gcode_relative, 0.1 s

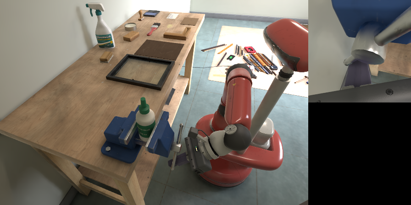R 256 564 860, 74 33 -59, 41 -91 0, 0. Camera 191 828 1424, 29 -65 -71, -93 -36 -5

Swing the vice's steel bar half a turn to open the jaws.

G91 G1 X-1.4 Y9.1 Z8.1 A0.0 B0.0 C0.0 S0.5
